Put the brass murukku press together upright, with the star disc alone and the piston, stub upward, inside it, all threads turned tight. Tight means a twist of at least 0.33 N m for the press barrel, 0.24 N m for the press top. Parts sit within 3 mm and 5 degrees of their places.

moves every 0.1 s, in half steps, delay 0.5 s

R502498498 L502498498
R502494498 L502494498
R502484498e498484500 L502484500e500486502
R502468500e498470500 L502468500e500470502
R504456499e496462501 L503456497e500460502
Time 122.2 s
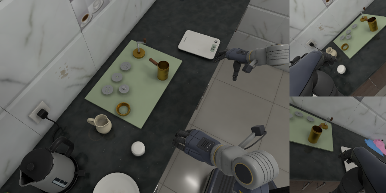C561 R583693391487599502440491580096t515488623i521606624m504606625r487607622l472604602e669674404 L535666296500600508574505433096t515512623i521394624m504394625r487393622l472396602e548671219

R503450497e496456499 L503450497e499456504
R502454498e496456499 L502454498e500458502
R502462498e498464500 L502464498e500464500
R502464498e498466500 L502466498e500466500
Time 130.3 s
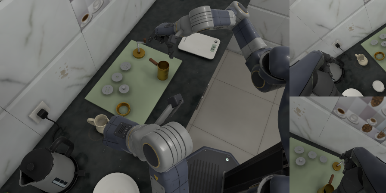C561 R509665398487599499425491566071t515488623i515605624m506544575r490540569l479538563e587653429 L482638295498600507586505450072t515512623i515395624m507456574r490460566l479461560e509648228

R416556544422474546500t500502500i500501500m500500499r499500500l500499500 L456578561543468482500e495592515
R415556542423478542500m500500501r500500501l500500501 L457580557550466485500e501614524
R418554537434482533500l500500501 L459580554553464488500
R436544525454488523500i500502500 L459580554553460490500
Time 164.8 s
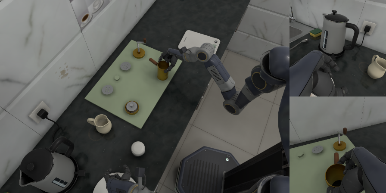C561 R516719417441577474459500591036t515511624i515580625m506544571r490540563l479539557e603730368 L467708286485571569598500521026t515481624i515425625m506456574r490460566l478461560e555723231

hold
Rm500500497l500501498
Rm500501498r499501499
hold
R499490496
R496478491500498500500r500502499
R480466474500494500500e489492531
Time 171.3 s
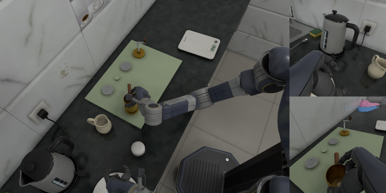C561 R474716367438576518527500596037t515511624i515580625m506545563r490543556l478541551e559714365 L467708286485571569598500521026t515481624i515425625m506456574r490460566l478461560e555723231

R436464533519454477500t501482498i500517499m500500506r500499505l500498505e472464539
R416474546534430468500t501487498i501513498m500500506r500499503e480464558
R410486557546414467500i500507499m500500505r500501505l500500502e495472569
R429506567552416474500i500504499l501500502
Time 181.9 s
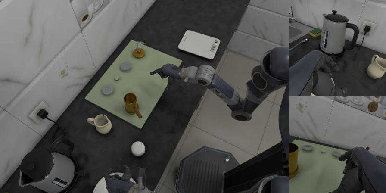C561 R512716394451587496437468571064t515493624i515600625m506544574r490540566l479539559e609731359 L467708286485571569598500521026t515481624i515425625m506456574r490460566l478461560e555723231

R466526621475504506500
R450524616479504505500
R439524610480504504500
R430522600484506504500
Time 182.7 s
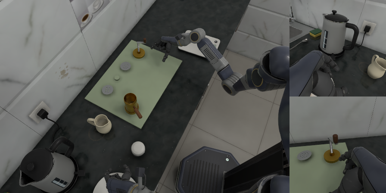C561 R508728448446577466441494580064t515493624i515600625m506544574r490540566l479539559e603723390 L467708286485571569598500521026t515481624i515425625m506456574r490460566l478461560e555723231

hold
hold
R499500496500500500500
R499498496
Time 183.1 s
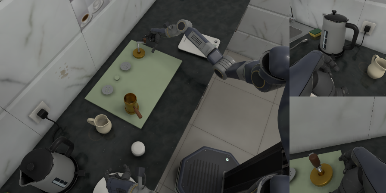C561 R495731465443572460443500582064t515493624i515600625m506544574r490540566l479539559e592711406 L467708286485571569598500521026t515481624i515425625m506456574r490460566l478461560e555723231

R499500496t500504500i500497500
R489508488t500506501i500496501
R477516481t500516502i500487502m500500498r500500498l500501498
R467522473t500504500i500498500m500499500r499500500l500501500
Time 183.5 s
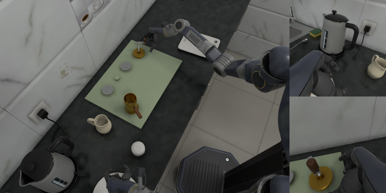C561 R493732466443572461443500582064t515493624i515600625m506544574r490540566l479539559e590708408 L467708286485571569598500521026t515481624i515425625m506456574r490460566l478461560e555723231

R462526468t500508501i500492501m500500498r500500498l500500499
R469522472t500492499i500506498m500500501r500500501l500500501
R480516482
R492508490t499493499
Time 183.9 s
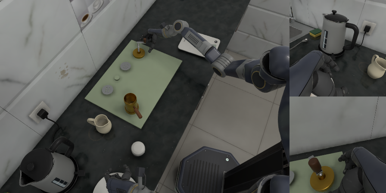C561 R491733465443572460443500582057t515498625i515596626m506544574r490540566l479539559e589708408 L467708286485571569598500521026t515481624i515425625m506456574r490460566l478461560e555723231

Rt500497499
Rt500499500
hold
hold
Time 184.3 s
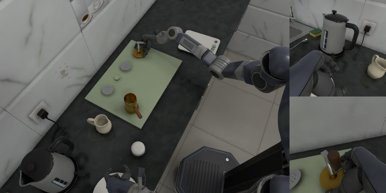C561 R484738459443572460443500582052t516501625i515592626m506543573r490540565l478539559e586709405 L467708286485571569598500521026t515481624i515425625m506456574r490460566l478461560e555723231

Rt500501500
hold
R502496498
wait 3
R502498500t500507500i500491500
R504500501t500511500i500487500
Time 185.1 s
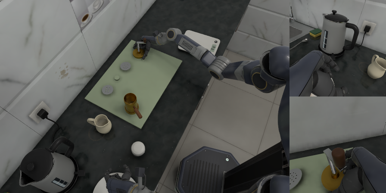C561 R483739458443572461443500582058t515497625i515596625m506543574r490540566l478539559e585710405 L467708286485571569598500521026t515481624i515425625m506456574r490460566l478461560e555723231

Rt500511500i500488500
Rt499501500i500498500
Rt500513500i501486500m500500498r500500498l501500499
Rt501526498i502474497m500500497r500500497l501500497
Rt501534496i502467495m500500497r500500497
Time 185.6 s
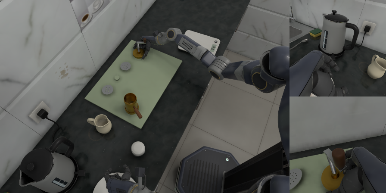C561 R483739458443572460443500582050t515502625i515590625m506543574r490540566l478539559e585709405 L467708286485571569598500521026t515481624i515425625m506456574r490460566l478461560e555723231

Rm500500497r500500497l501500498
Rt502536494i503466493m500500497r500500497l501501498
Rm500500497r500500497l500500498
Rm500500497r500500497l500500498
hold
R501490494t502535495m500500497r500501497l500501498
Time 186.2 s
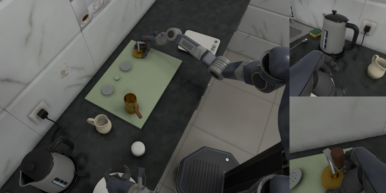C561 R483739459443572460443500582045t516505625i515585625m506544571r490540563l479539557e585709405 L467708286485571569598500521026t515481624i515425625m506456574r490460566l478461560e555723231

R500476484498496500500
R497458460498484500500
R492442428500472500500m500501498r500501499l500501499
R489436404500460500500
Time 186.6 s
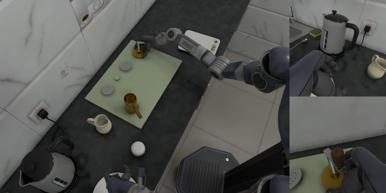C561 R483739459443572461443500582044t515505624i515585625m506544567r490540560l479540554e585710405 L467708286485571569598500521026t515481624i515425625m506456574r490460566l478461560e555723231

R486440394500448500500e487482513
R484446393500440500500r499501499e475472518
R484450393500436500500e461462517
R484452391498432500500e448454514
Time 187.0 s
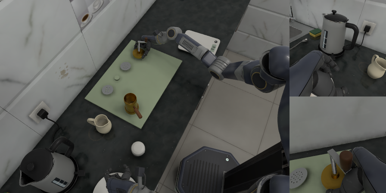C561 R483735454445572457439501579045t515505624i514585625m506544564r490541557l478541552e586710405 L467708286485571569598500521026t515481624i515425625m506456574r490460566l478461560e555723231

R483452389498430500500e437446510
R483454387500430502500
R483456387500432502500
R484462385498434500500
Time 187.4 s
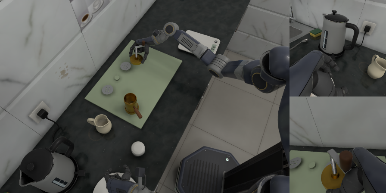C561 R480723432464572441414500552045t515505624i514585625m506545563r490542556l478542551e583707406 L467708286485571569598500521026t515481624i515425625m506456574r490460566l478461560e555723231

R483466381500438500500
R485474380500448500500
R488486384500458500500
R492504410500470500500
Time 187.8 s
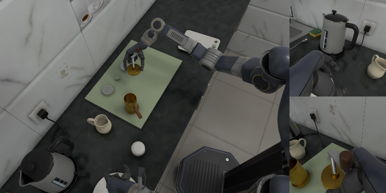C561 R477713407498572431400500502045t515505624i514585625m506545563r490542556l478542551e570697408 L467708286485571569598500521026t515481624i515425625m506456574r490460566l478461560e555723231

R496518448500482500500
R501520479
R503510495
R504500499500500500500
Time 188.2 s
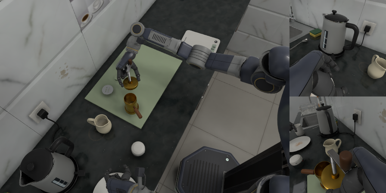C561 R474707382530572437410500457045t515505624i514585625m506545563r490542556l478542551e553685401 L467708286485571569598500521026t515481624i515425625m506456574r490460566l478461560e555723231

R504496499
hold
R504500499502500502500
R508506498505500505500t501535495r500501500
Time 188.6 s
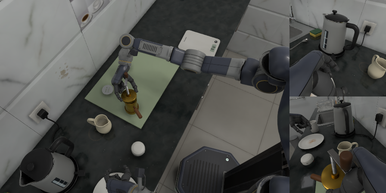C561 R473710368540572443418500443045t515505624i514585625m506545563r490542556l478542551e547682394 L467708286485571569598500521026t515481624i515425625m506456574r490460566l478461560e555723231

R510512498505500505500
R508514498503500503500
R504510499
R504508499
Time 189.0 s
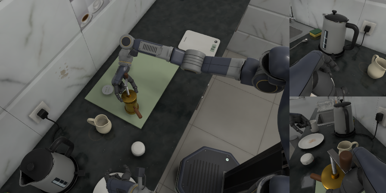C561 R473710368540572443418500443045t515505624i514585625m506545563r490542556l478542551e547683394 L467708286485571569598500521026t515481624i515425625m506456574r490460566l478461560e555723231

R502504498
Re501494504
hold
hold
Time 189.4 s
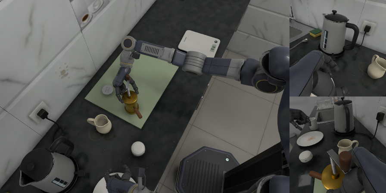C561 R474713368538575445418499443045t514505624i514585625m506545563r490543556l478542551e549686394 L467708286485571569598500521026t515481624i515425625m506456574r490460566l478461560e555723231

R504502501502516502500
R506502501502532502500
R509502502500548500500e568572518
R509502502498560500500e578578511
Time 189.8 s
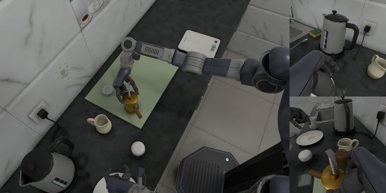C561 R474714368538575445418500443045t514505624i514585625m506545563r490543556l478542551e549686394 L467708286485571569598500521026t515481624i515425625m506456574r490460566l478461560e555723231

R511502502498566500500
R510504500500578500500
R512504497500588500500
R514502497500590500500
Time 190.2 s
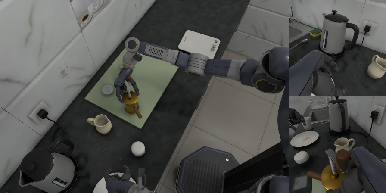C561 R474714368531576442412500453045t515505624i515585625m506545563r490543556l478542551e554692396 L467708286485571569598500521026t515481624i515425625m506456574r490460566l478461560e555723231

R511502495500588500500
R508502492498586500500
R508504492500586500500
R508504490500588500500
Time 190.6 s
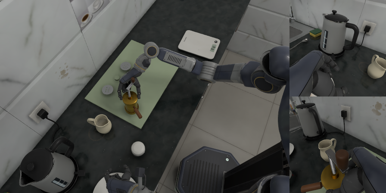C561 R474714369499576435400500502045t515504624i515584625m506545563r490543556l478542551e571709396 L467708286485571569598500521026t515481624i515425625m506456574r490460566l478461560e555723231

R506504490500594500500
R504504489500600500500e424476462
R502504489502604500500e400458457
R500502490502602500500e395446444
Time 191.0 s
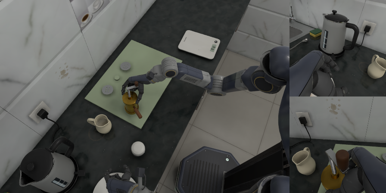C561 R475714369458575449423500563045t515505624i515585625m506545563r490543556l478542551e582721384 L467708286485571569598500521026t515481624i515425625m506456574r490460566l478461560e555723231

R500502490500580500500e418448445
R499502494500556500500e446460453
R500500498500544500500t504536495e466476432
R500500498500542500500e479482406
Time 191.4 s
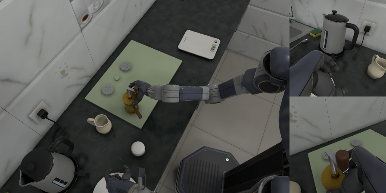C561 R476714368435575488482501598045t514505624i515585625m506545563r490543556l478542551e573721375 L467708286485571569598500521026t515481624i515425625m506456574r490460566l478461560e555723231

R500500498502542500500e482476404
R500502498502540500500e479466415
R500502498500530500500e482466440
R502502500500514500500
